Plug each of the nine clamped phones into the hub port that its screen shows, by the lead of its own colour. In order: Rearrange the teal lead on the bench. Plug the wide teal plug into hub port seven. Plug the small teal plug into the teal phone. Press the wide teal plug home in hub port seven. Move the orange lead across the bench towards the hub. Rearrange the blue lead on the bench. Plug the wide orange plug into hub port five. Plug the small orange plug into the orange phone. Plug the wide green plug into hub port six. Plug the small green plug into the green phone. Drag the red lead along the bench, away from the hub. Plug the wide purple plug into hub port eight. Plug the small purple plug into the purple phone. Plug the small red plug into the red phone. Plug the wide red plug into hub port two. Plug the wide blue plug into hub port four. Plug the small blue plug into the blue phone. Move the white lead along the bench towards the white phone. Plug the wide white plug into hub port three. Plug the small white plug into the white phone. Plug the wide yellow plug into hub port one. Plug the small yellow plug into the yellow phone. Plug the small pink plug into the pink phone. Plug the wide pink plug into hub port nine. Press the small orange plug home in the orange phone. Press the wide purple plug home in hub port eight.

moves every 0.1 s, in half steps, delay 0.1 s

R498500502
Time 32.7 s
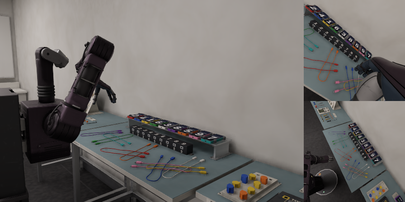C510 R441550559500600500582500558081t513490603i518589604m503590605r489590602l476588586e454489487

Rm500499500
Ri498500500m500484499r500491501l500498501
R500500500i496500500m500463488r500464495l502480506
Ri496500500m501452468r502446473l505455497
Ri497500500m502464463r502456456l506448473
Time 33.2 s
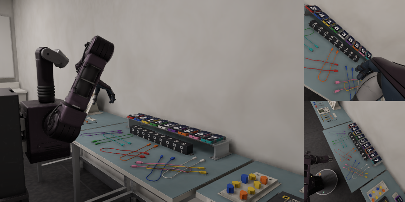C510 R441550559500600500582500558069t513490603i514589604m504553593r489554597l478567591e454489487

Rm502483472l504466460
Rm501496488
Rm500499494l500500487
Rt500501500i500499500m500500496r500500495l500501495
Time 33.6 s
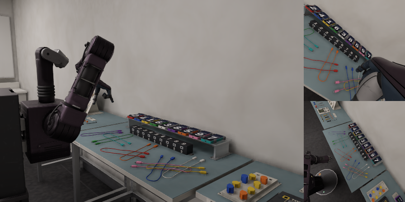C510 R441550559500600500582500558061t513489603i513589604m505537565r491533559l482532552e454489487

Rt500508501i499491500
R498496502t500512496i500487494
Rt500515490i500485488
Rt500513487i500489488
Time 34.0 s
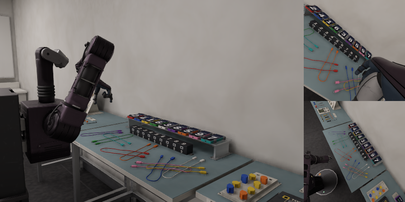C510 R441550559500600500582500557041t513502601i513574599m505537563r491533555l482533550e454489487

Rt500511490i500490493
Rt501511495i501490498
Rt501510498i501490499
Rt501511499i501491499
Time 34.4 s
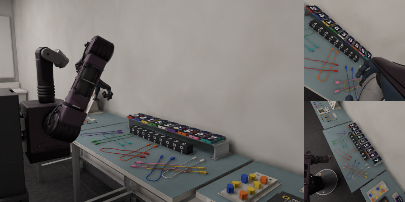C510 R441550559500600500582500557021t514516591i514562592m505537563r491533555l482533550e454489487

Rt500508498i501492497m500500499r500501499
Rt500500499i501495500m500500499r500501500
R498500502t500503500i500497500
Rt501509497i503486494m500500499r500500499l501500499
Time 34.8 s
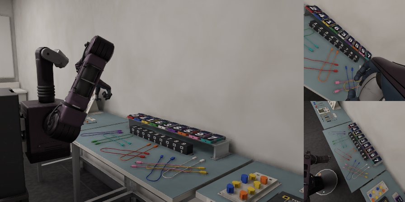C510 R441550559500600500582500558011t514521590i515554591m505537562r491534555l482533550e454489487

Rt500501501i500500501m500500501r500500501l501500500
Rt501502499i500498499m500500501r500499500
Rt500497502i498508504r500500501l500500501
B501505504
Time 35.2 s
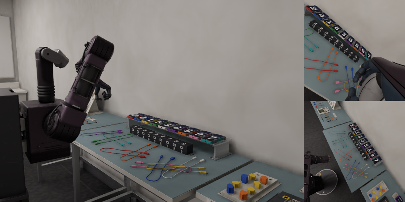C510 R441550559500600500582500557006t515526590i515551590m505537562r492534555l482533550e454489487

B503512511
B506520519
B508528526
B510536533
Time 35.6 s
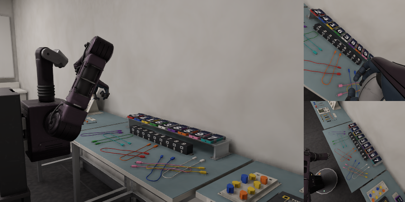C510 R435549569500600500579500562008t514525591i515555592m505537562r492534556l482533550e451489499

B511543539
B513549544
B514555549
B514559553
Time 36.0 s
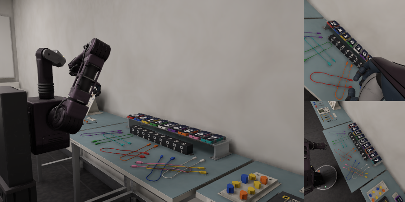C510 R416550595500600500570500571008t514525591i515555592m505537562r492534556l482533550e441489527

B515563557
B516565560
B516568562
B516570563
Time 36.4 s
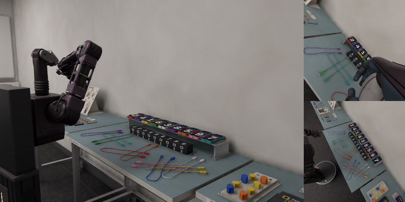C510 R386550625500600500556500583008t514525591i515555592m505537562r492534556l482533550e423489562

B516570562
B516568561
B516566560
B516563558
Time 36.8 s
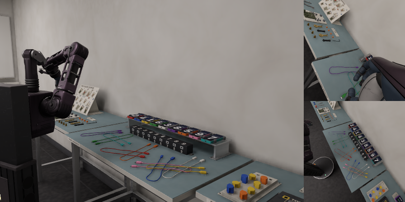C510 R348550651500600500540500592008t514525591i515555592m505537562r492534556l482533550e396489595

B515559554
B513555550
B512550546
B511543540
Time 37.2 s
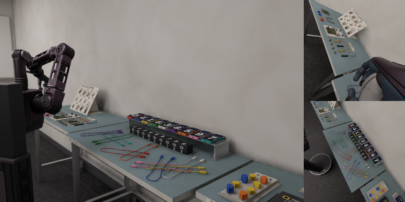C510 R314550666500600500526500597008t514525591i515555592m505537562r492534556l482533550e370489619

B510537533
B508530527
B506522520
B504513513
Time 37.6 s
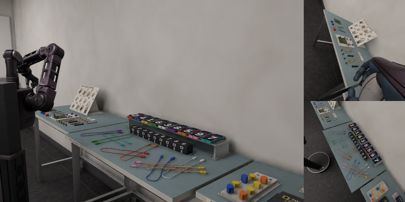C510 R294550672500600500517500599008t514525591i515555592m505537562r492534556l482533550e354489630

B502506505
hold
hold
hold
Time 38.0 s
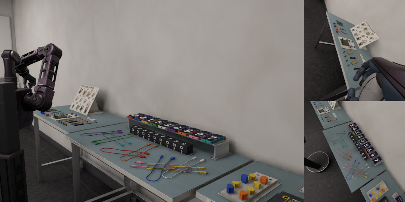C510 R293550672500600500516500599008t514525591i515555592m505537562r492534556l482533550e353489631

hold
hold
hold
R494496503498500504500
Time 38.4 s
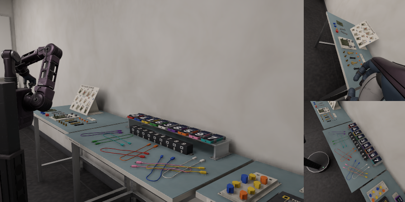C510 R292550672500600500516500599008t514525591i515555592m505537562r492534556l482533550e353489631

R485492508494500513500
R476486517489500523500e518520532
R471476527484500532500e527530546
R467468538479502542500e534542555
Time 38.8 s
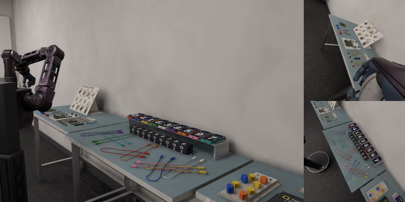C510 R287546675484598492515510598008t514525591i515555592m505537562r492534556l482533550e356493637

R472460551474504549500e539554561
R482454566471508557500e544566566
R498452584468512565500e550578569
R521456605465518570500e552592565
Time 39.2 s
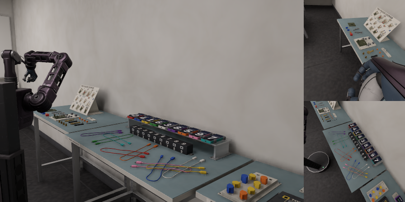C510 R282536689446580474511537592008t514525591i515555592m505537562r492534556l482533550e365506651

R551466625463524572500e553604559
R582488639463530572500e554612549
R611514649463538570500e554620539
R639546650461544568500e551626526
